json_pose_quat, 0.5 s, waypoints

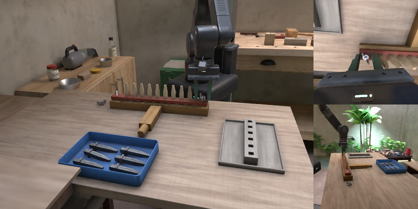R 353 202 69, 1 0 -100, 55 -83 1, 36. Base. Camera 1161 692 469, -68 -61 -41, -65 76 -4
{"arm": {"position": [0.353, 0.202, 0.069], "rotation": [0.002, 0.958, 0.288, 0.003], "gripper": 0.036}, "base": [0.000, 0.000, 0.000]}

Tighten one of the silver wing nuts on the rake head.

{"arm": {"gripper": 0.000}}
